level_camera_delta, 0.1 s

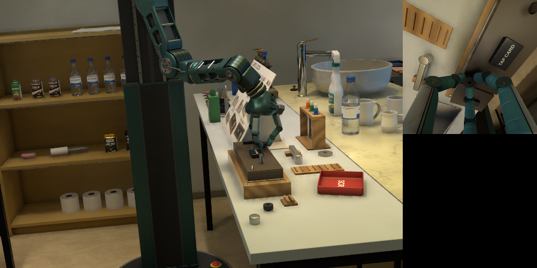R 158 463 1568, -1 100 0, -100 -1 -1, 19, tips 0 -18 151, 15 9 151, -15 9 152. Base. Camera 1373, -2 26 97, 100 7 0

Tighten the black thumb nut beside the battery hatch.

R501500501499546499486t500506497i493496496m508495496 B500500500
